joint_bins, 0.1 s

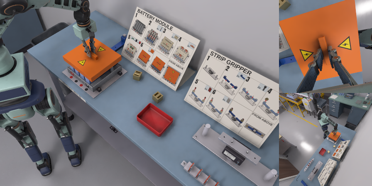R joints -46 -42 -117 117 -50 53 108, 69 -426 1007, -2 -1 -100, -49 87 0, 17. Torso joints 448. Base. Camera -925 -382 1914, 57 -18 -80, -31 -95 0

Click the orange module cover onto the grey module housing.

128 128 128 128 128 128 128 59 128 128 128 128
